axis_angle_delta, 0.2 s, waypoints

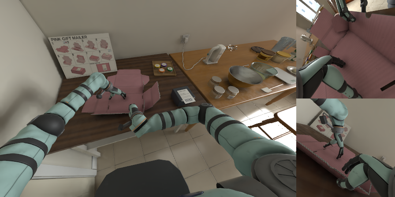R 456 17 62, 31 24 -92, 95 -11 29, 24, tips 13 21 104, 17 57 105, 3 57 105. L 609 103 23, 11 19 -97, -6 98 19, 81, tips 13 11 103, 18 -89 104, 3 -90 105. Base. Head -11 43. Camera 150 -15 580, 60 -14 -79, -19 -98 3

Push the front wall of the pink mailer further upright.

right position: 1.8 -0.3 -0.7; rotation: 0.06 0.99 -0.12 4.1; gripper: 1.7; thumb: 0.0 0.3 0.0; index: 0.0 -0.5 0.0; middle: 0.0 -0.5 0.0
left position: -0.2 0.2 -1.5; rotation: 0.94 0.35 -0.02 3.3; thumb: 0.0 0.0 0.0; index: 0.0 0.0 0.0; middle: 0.2 -0.9 -0.1
base: 0.0 0.0 0.0
head: 0.1 0.0
